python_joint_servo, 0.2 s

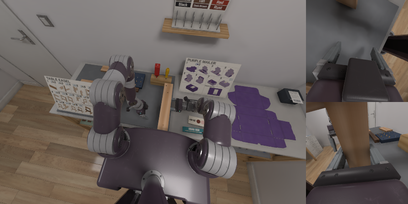R joints 8 87 44 31 -98 -92 -162, 430 -20 121, 0 100 -1, 100 0 0, 70. L joints 3 52 38 100 -61 -25 -24, 351 118 79, 7 -37 -93, -99 -16 -1, 94. Torso joints 870. Base. Head 10 62. Camera 6 10 927, 46 8 -88, 17 -99 0
right.servo_j([0.145, 1.516, 0.774, 0.536, -1.709, -1.603, -2.831])
right.gripper.move(0.070)
left.servo_j([0.045, 0.903, 0.656, 1.747, -1.069, -0.442, -0.420])
left.gripper.move(0.094)
torso.move(0.870)
base.move(0.000, 0.000, 0.000)
head.move(0.168, 1.083)

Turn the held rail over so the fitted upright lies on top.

right.servo_j([0.144, 1.519, 0.773, 0.536, -1.708, -1.602, -2.826])
right.gripper.move(0.060)
left.servo_j([0.021, 0.864, 0.673, 1.743, -0.969, -0.440, -0.406])
head.move(0.170, 1.083)
